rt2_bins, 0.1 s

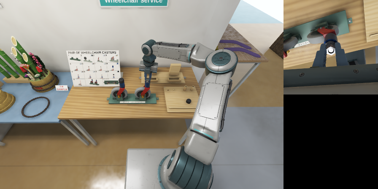R 611 108 219, 0 0 -100, -20 -98 0, 18. Base. Head 0 51. Camera -1 150 798, 63 0 -78, 0 -100 0

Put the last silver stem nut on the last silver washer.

0 128 127 128 128 128 85 255 128 128 128 128 128
